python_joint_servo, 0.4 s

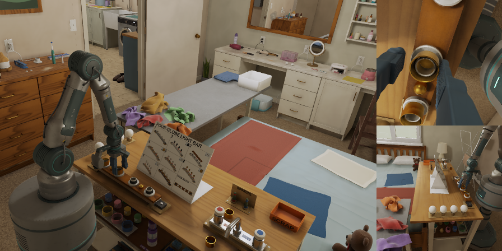R joints 0 22 144 0 13 -91, 349 0 874, 0 0 -100, -100 0 0, 54. Torso joints 186. Base. Camera -485 -1060 1863, 72 52 -46, 62 -78 7
arm.servo_j([0.003, 0.384, 2.518, 0.008, 0.235, -1.581])
arm.gripper.move(0.054)
torso.move(0.186)
base.move(0.000, 0.000, 0.000)

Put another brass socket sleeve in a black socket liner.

arm.servo_j([0.063, 0.271, 2.515, 0.005, 0.350, -1.556])
arm.gripper.move(0.062)
